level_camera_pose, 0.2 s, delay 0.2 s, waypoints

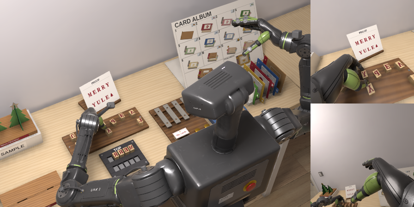R 307 1102 1285, -91 39 -9, -26 -40 88, 96, tips 15 -12 123, 21 106 124, 4 106 125, -13 107 122, -28 104 102. L -187 1535 1257, 36 90 24, 55 0 -83, 17, tips 15 -24 125, 15 -69 126, 6 -44 74, -10 -40 66, -21 -39 59. Base. Camera 2373, 1 75 67, 100 -2 0
R577775571409539491474460588096t500500500i500500500m500500500r500500500l500500500 L453884564536590524555500417017t500500500i500500500m500500500r500500500l500500500 B500500500

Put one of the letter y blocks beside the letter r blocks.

R577775571409540491474460588096 L453884564536590524555500417015t500497500i500503500
